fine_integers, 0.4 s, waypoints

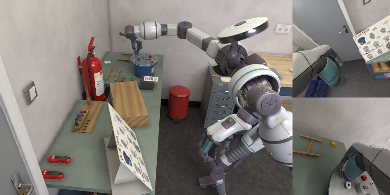R 639 -810 178, -2 -3 -100, -65 -76 4, 5, tips 15 40 153, 24 76 155, 9 54 91. L 417 593 383, 0 0 -100, -97 -26 0, 40, tips 21 -27 153, 30 -88 155, 6 -88 154. Base. Camera 721 1152 1006, -8 -83 -56, -100 7 3
63857,-80959,17760,29107,-10705,-177,518,1463,3957,15293,2436,7608,15513,861,5421,9137,41668,59341,38305,-24880,19154,-12,4035,2110,-2746,15323,2971,-8827,15452,598,-8815,15434,0,0,0

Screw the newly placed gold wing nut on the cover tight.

64115,-80986,19659,30258,-6749,-144,967,2350,3678,15326,2388,7856,15510,861,5428,9252,41719,59298,38295,-24876,19151,-3,4063,2102,-2699,15323,2968,-8843,15455,601,-8818,15430,4,-13,-1
